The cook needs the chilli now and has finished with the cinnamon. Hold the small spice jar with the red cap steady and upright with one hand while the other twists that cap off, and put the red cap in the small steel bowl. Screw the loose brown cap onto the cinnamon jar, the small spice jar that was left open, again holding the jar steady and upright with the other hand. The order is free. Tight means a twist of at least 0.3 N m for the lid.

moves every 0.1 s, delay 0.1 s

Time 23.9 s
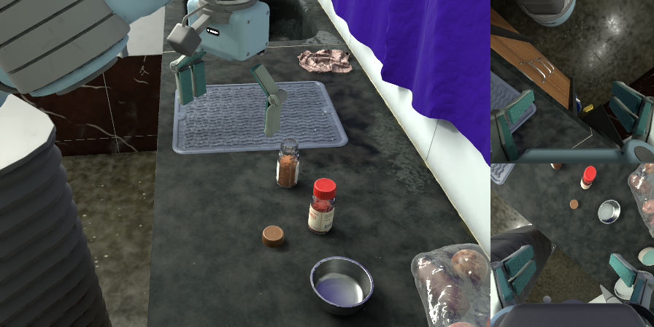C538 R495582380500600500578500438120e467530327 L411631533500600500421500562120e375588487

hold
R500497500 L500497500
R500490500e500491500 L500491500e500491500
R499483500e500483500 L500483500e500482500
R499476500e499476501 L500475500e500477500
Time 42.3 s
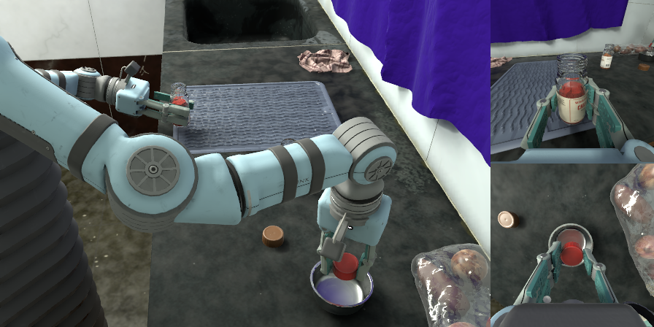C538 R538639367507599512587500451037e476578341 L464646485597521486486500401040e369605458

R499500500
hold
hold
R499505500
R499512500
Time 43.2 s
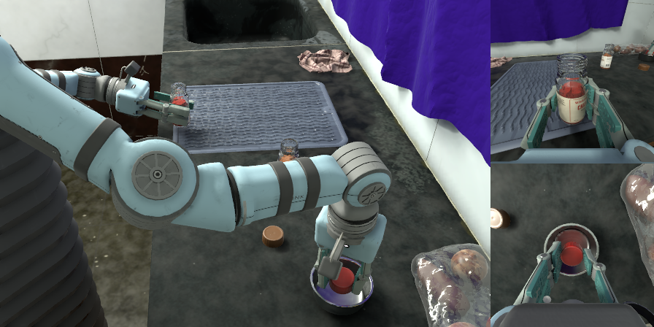C538 R537649367506599513587501451037e476582345 L464646485597521486486500401040e369605458

R501512501
R500506500499499500510
R500502500500500500507
R500501500500500500500
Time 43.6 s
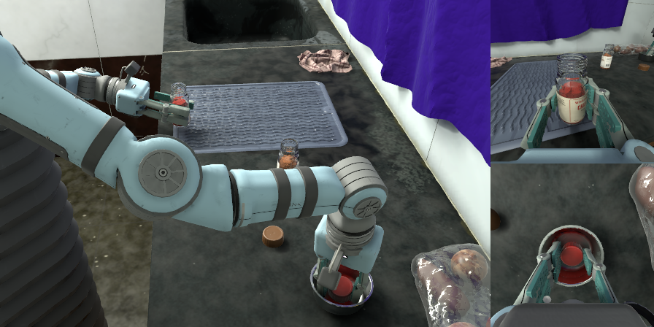C538 R538654367506599512588500452041e476584349 L464646485597521486486500401040e369605458

hold
hold
hold
R500493499
R499486500
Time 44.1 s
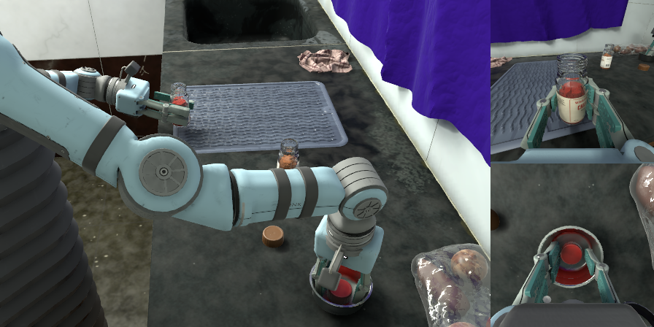C538 R538654367506599512588500452044e476584350 L464646485597521486486500401040e369605458

R496476505
R491469513501500502503
R484476530501499504500
R478488547502499506500
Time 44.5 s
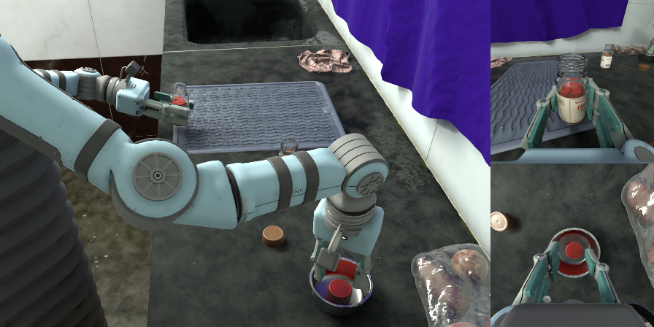C538 R537646369507599512587500452045e476582344 L464646485597521486486500401040e369605458

R476495556502498507500
R476496557502498506500
R475495556502498505500
R474494555502498504503
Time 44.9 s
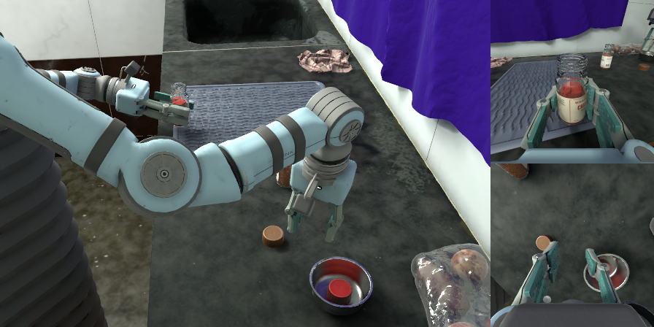C538 R527641392498599514588508454047e475588354 L464646485597521486486500401040e369605458

R473493555502497504500
R473492554502497504503
R473491554501497503500
R473490553501496502500
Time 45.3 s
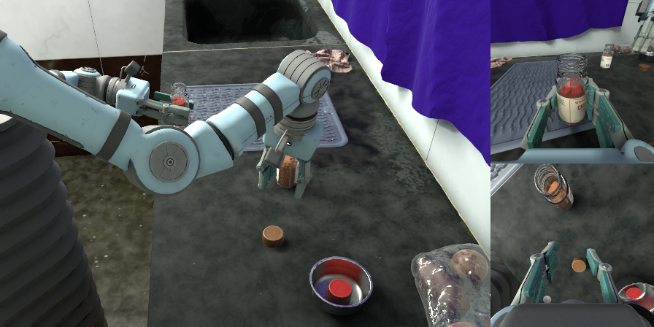C538 R515638415493599515589513457052e472593371 L464646485597521486486500401040e369605458

R473488553501495502500
R472487552501495501503
R471487551501494501500
R471487550500494500500
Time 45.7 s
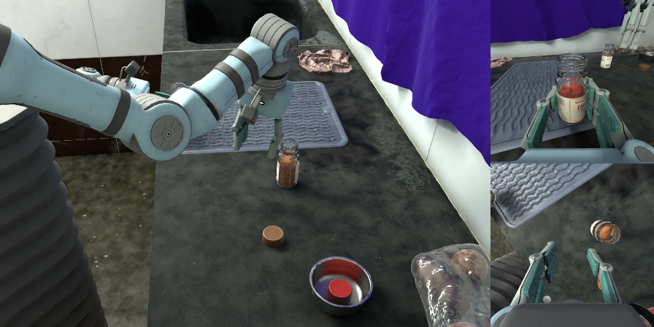C538 R504633439490598515592515463055e467593391 L464646485597521486486500401040e369605458

R470486550500493499500
R469486548500492499503
R465486546499491498500
R462487544497490496500
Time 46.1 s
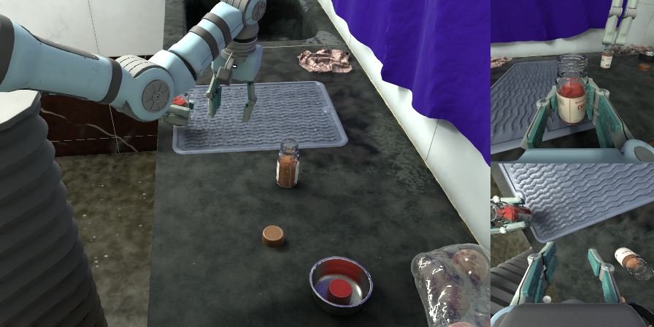C538 R491627460489599513595514473058e459588410 L464646485597521486486500401040e369605458

R459489540496489494500
R456491537496488494500
R457496532495489494500
R463502526495490494503
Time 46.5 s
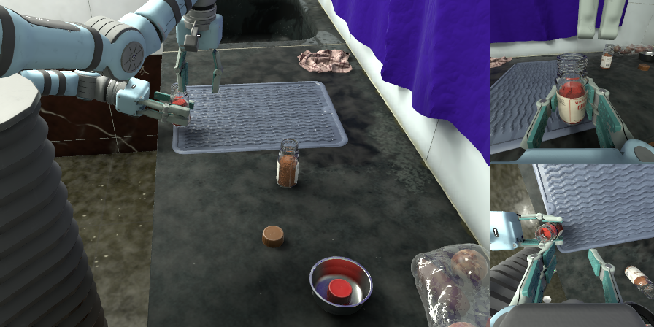C538 R473623478495600505599506489058e445579425 L464646485597521486486500401040e369605458

R478511516
R493517505
R500515500
R502509499501500500460
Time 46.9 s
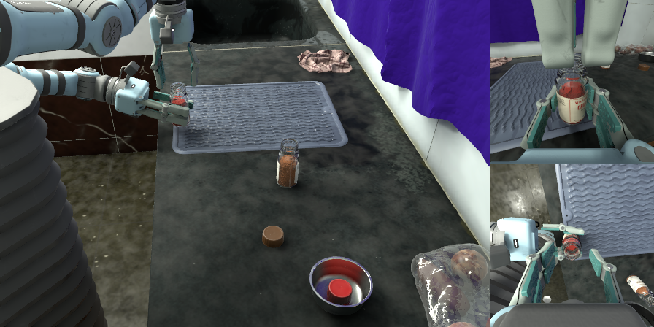C538 R462627486500600499600500498061e438574431 L464646486597521486486500401040e369605458

R501504499501500500460
R500501500501500500460
R500500500500500500460
R500500500500500500490
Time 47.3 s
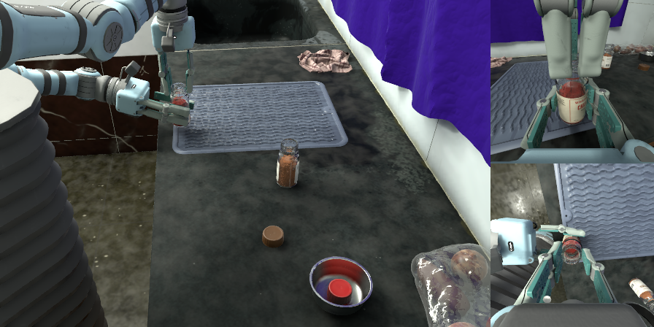C538 R462629486500600500600500498034e438575431 L464646485597521486486500401040e369605458

R501500499500500500490
R501500499500500500490
hold
R500499500
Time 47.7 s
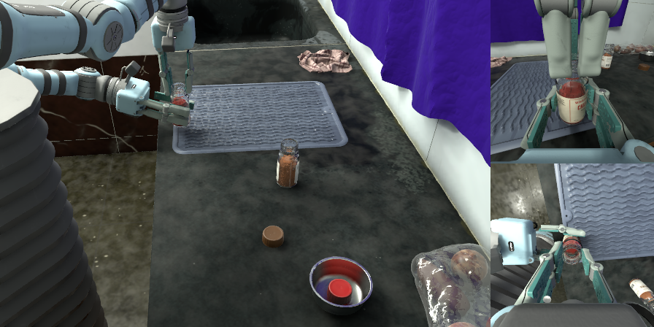C538 R462629486500600500600500498032e438575431 L464646485597521486486500401040e369605458

hold
hold
hold
hold
L499500499500500500540
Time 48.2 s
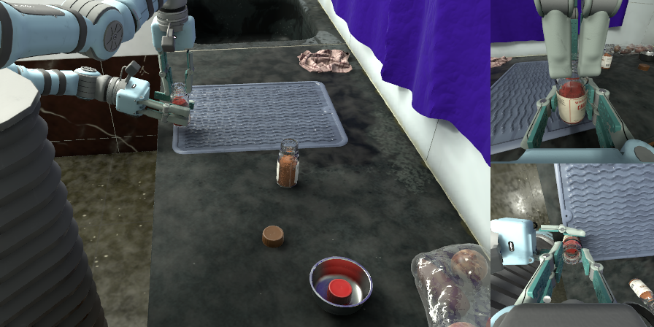C538 R462629486500600500600500498032e438575431 L464646485597521486486500401040e369605458

L499500500500500500540
L499499500500500500540
L499499500500500499540
L500500499500500499535
